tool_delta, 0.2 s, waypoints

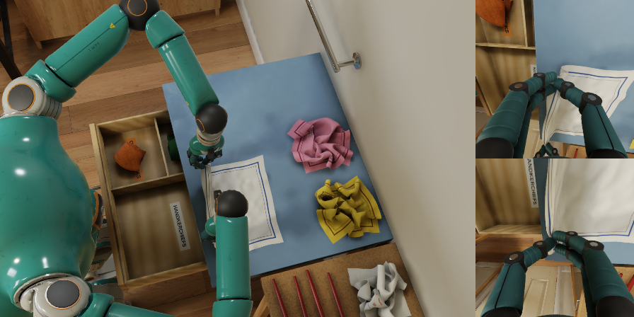R 16 1343 376, -10 99 -2, 96 11 27, 0, tips 0 -7 143, 12 5 145, -12 6 145. L -29 1338 588, -10 99 -3, 96 10 26, 0, tips 0 7 146, 12 -5 147, -12 -5 147. Base. Camera 2180, 4 91 41, 100 -5 0

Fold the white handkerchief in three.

R497512503507500500501t500504499i500497499m500498499 L499516500501500500500t500488494i500509496m500509495 B500499500
